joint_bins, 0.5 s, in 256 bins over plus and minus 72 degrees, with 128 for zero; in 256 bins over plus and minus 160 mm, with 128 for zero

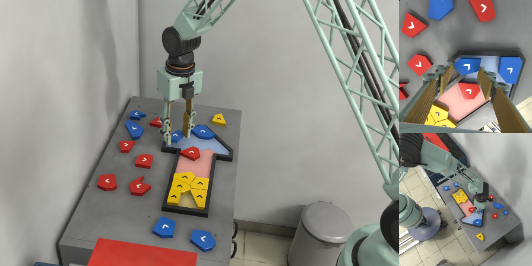R joints 36 38 107 0 36 11, 629 -436 69, -1 1 -100, -74 -67 0, 62. Torso joints 149. Base. Camera 469 628 886, 6 -80 -60, -99 -14 8

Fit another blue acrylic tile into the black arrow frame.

128 129 128 128 127 128 77 128 128 128 128
